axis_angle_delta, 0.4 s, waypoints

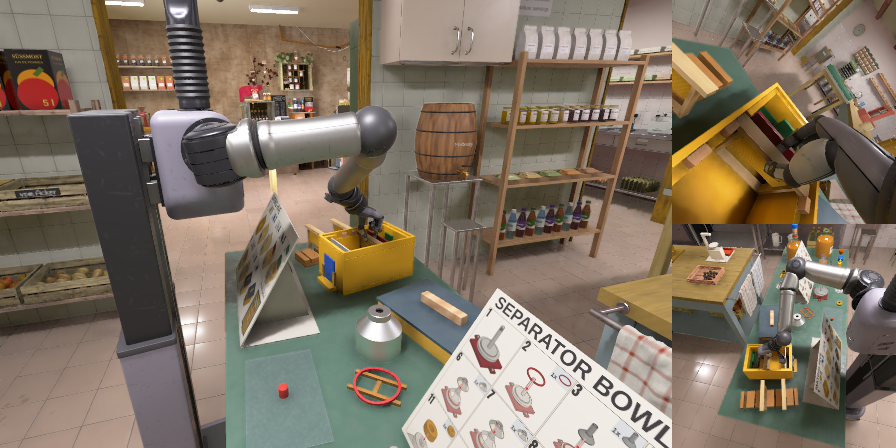R 491 28 120, 5 -1 -100, 100 6 5, 8, tips 13 25 104, 13 52 106, 6 38 53, -8 36 46. Base. Camera 3 -819 517, 38 86 -34, 91 -41 -1

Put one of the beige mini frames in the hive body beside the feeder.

position: 0.0 0.2 1.5; gripper: 1.1; thumb: 0.0 -0.3 0.0; index: 0.0 0.4 0.0; middle: 0.0 0.0 0.1; ring: 0.0 0.0 0.1
base: 0.0 0.0 0.0
